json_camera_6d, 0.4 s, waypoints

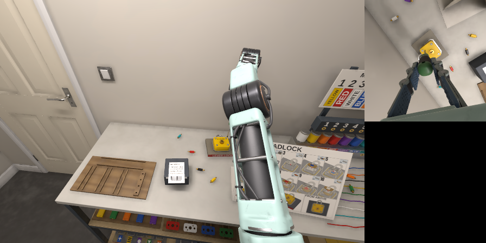R 265 -46 843, -1 74 67, -39 62 -69, 31. Base. Camera 774, 0 -77 -63
{"arm": {"position": [0.265, -0.046, 0.843], "rotation": [0.922, 0.264, -0.283, -0.387, 0.616, -0.687], "gripper": 0.031}, "base": [0.000, 0.000, 0.000]}

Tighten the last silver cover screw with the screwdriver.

{"arm": {"position": [0.267, -0.031, 0.823], "rotation": [1.000, 0.020, -0.010, -0.021, 0.638, -0.770], "gripper": 0.000}, "base": [0.000, 0.000, 0.000]}
